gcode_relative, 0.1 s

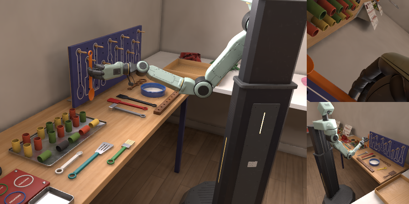R 198 794 241, 50 86 0, -86 50 0, 10, tips 20 40 149, 31 70 150, 8 70 150, -13 52 67. Base. Camera -1281 648 744, 90 -11 -42, -10 -99 5

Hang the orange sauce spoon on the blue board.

G91 G1 X0.7 Y1.6 Z0.1 A-0.3 B-0.2 C0.0 S0.0
